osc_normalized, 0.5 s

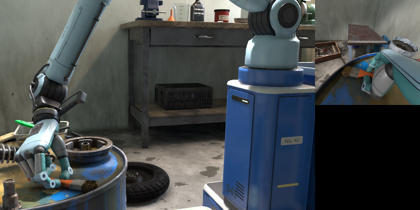R 916 204 2, -33 29 -90, 56 83 6, 4, tips 21 39 127, 22 69 129, 8 54 75, -12 51 67, -26 50 61. Camera 908 941 323, -28 -94 -18, -96 28 1

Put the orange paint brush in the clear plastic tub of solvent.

[0.006, -0.087, 0.288, 0.214, -0.068, -0.339, 1.00, -0.005, -0.045, 0.020, -0.008, 0.038, 0.022, 0.000, 0.004, -0.010, 0.000, 0.000, 0.000, 0.000, 0.000, 0.000]
